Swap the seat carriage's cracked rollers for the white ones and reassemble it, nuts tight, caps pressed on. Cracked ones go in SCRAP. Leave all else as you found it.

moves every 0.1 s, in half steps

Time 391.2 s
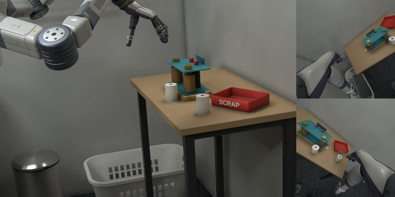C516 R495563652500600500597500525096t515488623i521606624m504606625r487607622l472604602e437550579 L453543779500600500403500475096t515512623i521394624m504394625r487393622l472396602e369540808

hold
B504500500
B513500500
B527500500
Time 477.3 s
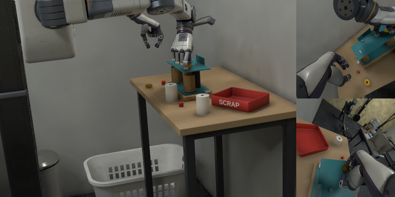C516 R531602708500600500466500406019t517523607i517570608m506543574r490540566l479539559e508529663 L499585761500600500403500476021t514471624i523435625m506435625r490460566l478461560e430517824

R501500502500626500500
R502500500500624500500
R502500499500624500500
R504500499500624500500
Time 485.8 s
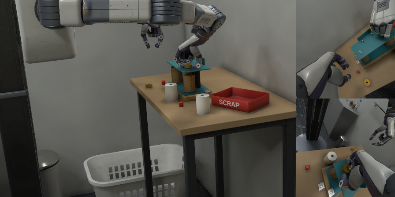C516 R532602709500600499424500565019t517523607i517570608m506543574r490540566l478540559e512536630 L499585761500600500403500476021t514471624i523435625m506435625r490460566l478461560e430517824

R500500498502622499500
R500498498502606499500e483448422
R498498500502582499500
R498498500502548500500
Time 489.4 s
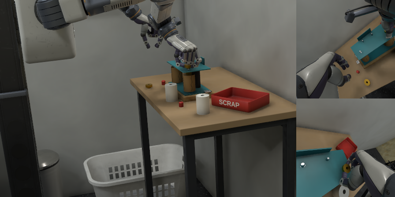C516 R532602708500600500588500452012t517528606i517565608m506545563r490543556l478542551e510517645 L498585761501600500403501476021t514471624i523435625m506435625r490460566l478461560e430517824

R504500501500382500500
R504500501500382500500
R504500501500382500500
R503500503500380500500
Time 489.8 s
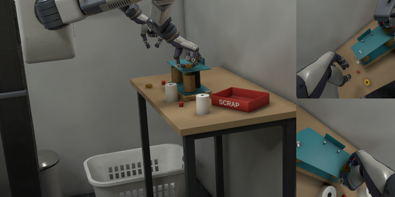C516 R532602708500600500596500527012t517528606i517565608m506545563r490543556l478542551e510514627 L499585761501600500403501476021t514471624i523435625m506435625r490460566l478461560e430517824

R501502502500388500500
R501502502502408500500e488494452
R501500502502436500500e494504472
R501500502502466500500
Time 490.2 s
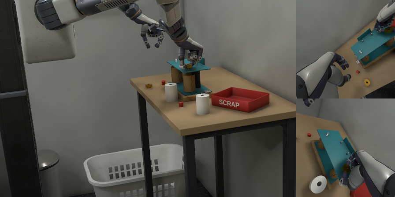C516 R532602708500600500562500578012t517528606i517565608m506545563r490543556l478542551e507512617 L499585761500600500403500476021t514471624i523435625m506435625r490460566l478461560e430517824

hold
hold
hold
hold
R500500500500508500500t500507497i501491496
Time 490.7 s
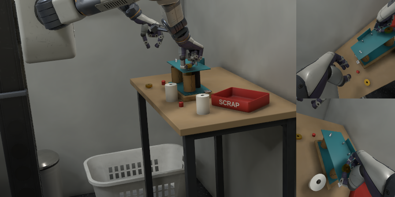C516 R532602708500600500558500581012t517528606i517565608m506545563r490543556l478542551e507513616 L499585761500600500403500476021t514471624i523435625m506435625r490460566l478461560e430517824

R500502500500522500500t500503499i501496499
R500502500500556502500t500499500i500501500
R500502500500588502500t500497500i500503500
R500502500498612500500t500495500i499504500
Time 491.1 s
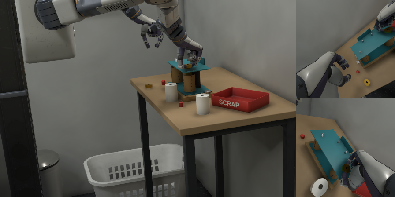C516 R532602708499600500580501560015t517526606i517567608m506545563r490543556l478542551e509517618 L499585761500600500403500476021t514471624i523435625m506435625r490460566l478461560e430517824

R500500502499622498500e519520588
R498498501499624498500
R498498501498626500500i500501500m500500501
R496500499498626500500t500501500m500499505r500500503l501498503
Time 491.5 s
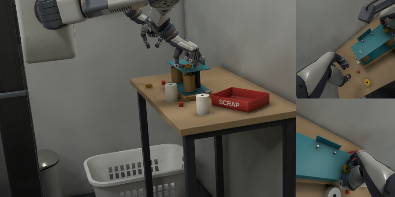C516 R532602708500600501599500484020t517522607i517570608m506545563r490543556l478542551e511521635 L499585761500600500403500476021t514471624i523435625m506435625r490460566l478461560e430517824

R496500499498626500500m500499506r500499504l500498505
R496500499498626500500m500500506r500498507l500499504
R498500501498626500500m500500506r500499504l500500502e491532584
R498502501498626501500m500499505r500500503l501500502e486510579
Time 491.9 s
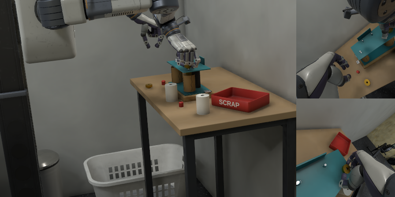C516 R532602708500600500555500417019t517523607i517570608m506544571r490541562l478540556e511528651 L499585761500600500403500476021t514471624i523435625m506435625r490460566l478461560e430517824

R497500503500624500500r500500502e485498574
R499498504500624500500l500500502e484494560
R499498504500624500500m500500501r500500502l500500502
R501500502500624500500r500499501
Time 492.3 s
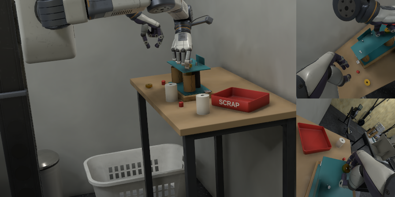C516 R531601709501600500476500403018t517523607i517570608m506543574r490541565l478540558e508528663 L499585761501600500403501476021t514471624i523435625m506435625r490460566l478461560e430517824

R500502500500624500500r500499501
R502502500500624500500r500499501l501500501
R502500500500624500500
R502500500502624500500
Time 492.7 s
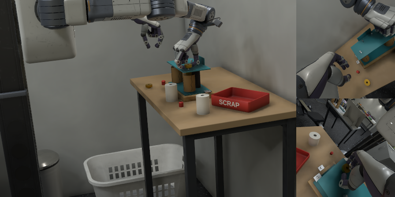C516 R531602709500600500413500450018t517524607i517570608m506543574r490540566l479539559e509535660 L499585761500600500403500476021t514471624i523435625m506435625r490460566l478461560e430517824

R502500499500624500500e518504414
R504500499500624500500
R504498499500624500500
R502498499502624499500
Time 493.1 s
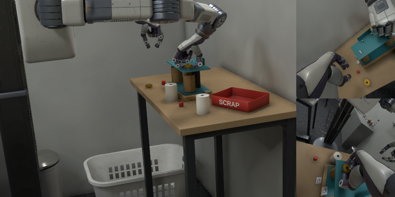C516 R532602709500600499404500529018t517524607i517570608m506543574r490540566l479539560e512536643 L499585761500600500403500476021t514471624i523435625m506435625r490460566l478461560e430517824

R500498498502626499500
R500498498502624499500
R500500498502622499500
R499500498502606499500
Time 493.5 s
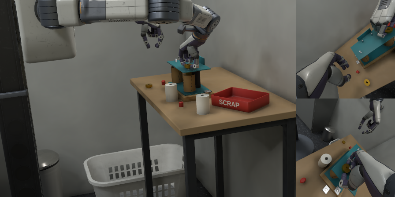C516 R533602709500600499456501590018t517524607i517570608m506543574r490540566l479539560e510532620 L499585761500600500403500476021t514471624i523435625m506435625r490460566l478461560e430517824

R498498500502582499500
R498498500502546499500
R498500500502520500500
hold
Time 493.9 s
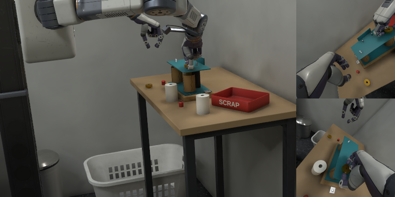C516 R532602709500600500493500600018t517524607i517570608m506543574r490540566l479539560e508525614 L498585761500600500403500476021t514471624i523435625m506435625r490460566l478461560e430517824

hold
hold
R500500500500498500500t501505500i501495500
R500500502498494500500
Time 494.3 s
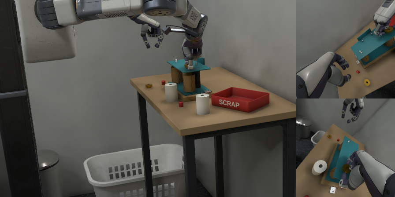C516 R532602708499600501493499600015t517526607i517568608m506543574r490540566l479539560e508525614 L499585761500600500403500476021t514471624i523435625m506435625r490460566l478461560e430517824

R500500500498490500500t500504500i500495500
R500500502500482500500t499498499i500499499
R500500502500462500500t499501498i500497498m500500499r500500499l500500499
R500500502500438500500t500504498i501495497m500500497r500500497l500500497
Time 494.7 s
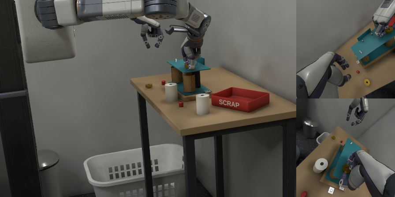C516 R532602709500600500476500597014t517525606i517566608m506543574r490540566l479539559e509528615 L499585761500600500403500476021t514471624i523435625m506435625r490460566l478461560e430517824

R500500502500410500500t500506498i501494497
R500500502500394500500i501494498m500500497r500500497l501500497
R498500501500382500500t500505499i501493498m500500497r500500497
R498500501500380500500t500505499m500500497r500500497l500500498
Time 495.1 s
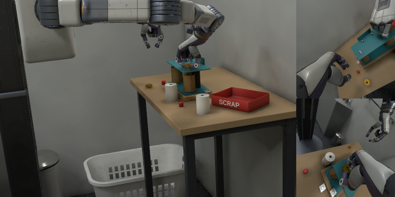C516 R532602709500600500420500560013t517527606i517566608m506543569r490540562l479540555e511536629 L499585761500600500403500476021t514471624i523435625m506435625r490460566l478461560e430517824

R498500501500380500500m500500497r500500497l500500498
R498500500498380500500
R498502500498380500500m500500497r500501497l500501498
R498502500499380498500
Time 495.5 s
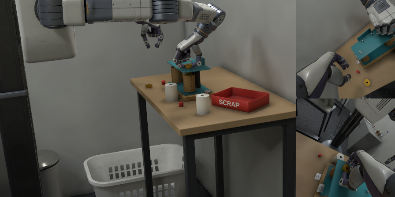C516 R532602709499600501400500496013t518527606i517566608m506543567r490540559l479540553e511537651 L499585761500600500403500476021t514471624i523435625m506435625r490460566l478461560e430517824

R498500500499380498500m500500497l500501498
R499500498499378498500m500501498r499501499
R499500498499378498500e491468539
R500500498499380498500
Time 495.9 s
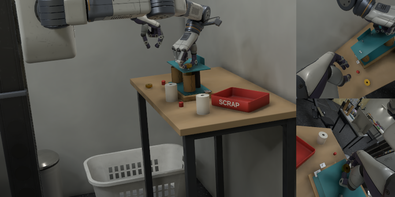C516 R531601709500600501439500420013t518527606i517566608m506544564r490541557l478541551e508534662 L499585761500600500403500476021t514471624i523435625m506435625r490460566l478461560e430517824

R501500496499380498500m500501499r500501499l500501499
R501502496499380498500
R503500497498382500500
R502500499498380500500
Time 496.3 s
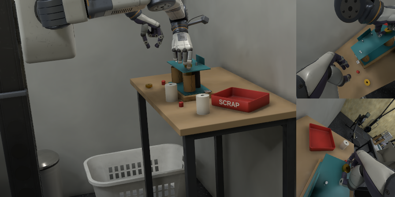C516 R531601708500600500513500401013t517527606i517566608m506545563r490542556l478542551e508526661 L499585761501600500403500476021t514471624i523435625m506435625r490460566l478461560e430517824

R503500497500382500500
R502502499500382500500
R502502499500382500500e508466432
R504502499500380500500e507476415
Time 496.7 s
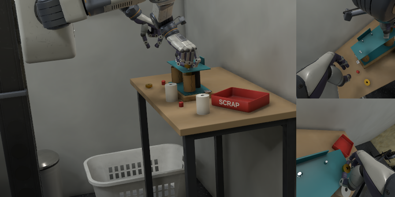C516 R532601708500600500579500439013t517527606i517566608m506545563r490542556l478542551e510518651 L498585761501600500403501476021t514471624i523435625m506435625r490460566l478461560e430517824

R504500499500380500500
R504500499500382500500
R504500501500382500500
R504500501500382500500
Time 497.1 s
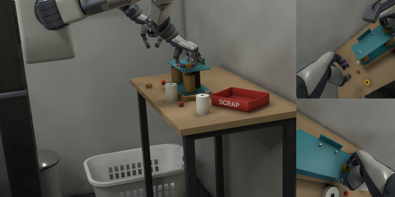C516 R532601708500600500599500513013t517527606i517566608m506545563r490542556l478542551e510514633 L499585761501600500403501476021t514471624i523435625m506435625r490460566l478461560e430517824

R504500501500382500500
R502502500500386500500
R501500502502402500500e488492446
R501500502502426500500e493504461
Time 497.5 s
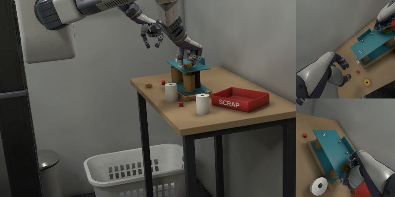C516 R532601708500600500568500574013t517527606i517566608m506545563r490542556l478542551e508512619 L499585761500600500403500476021t514471624i523435625m506435625r490460566l478461560e430517824

R503496503502458500500e497512477
R502494500
R500490500e498506489
R500492500
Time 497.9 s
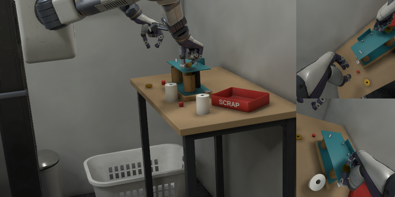C516 R532600708500600500558499582013t517527606i517566608m506545563r490542556l478542551e507513616 L499585761500600500403500476021t514471624i523435625m506435625r490460566l478461560e430517824

hold
hold
R500492500 L514500491
R500484500 L531498481
R497478495500502500500 L558496462
